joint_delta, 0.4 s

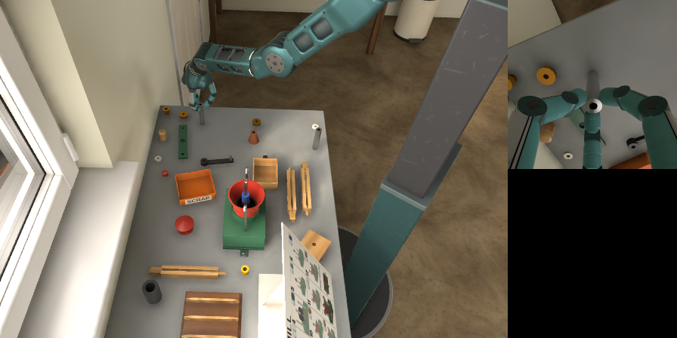R joints -4 31 43 -21 -37 -148, 593 11 92, 0 -1 -100, -96 26 0, 16, tips 0 -16 153, 15 9 153, -14 8 153. Torso joints 831. Base. Camera -158 759 1042, 36 -52 -78, -80 -60 3

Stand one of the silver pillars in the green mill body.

R499482560517460478484t500511494i487492492m514492491 B500500500
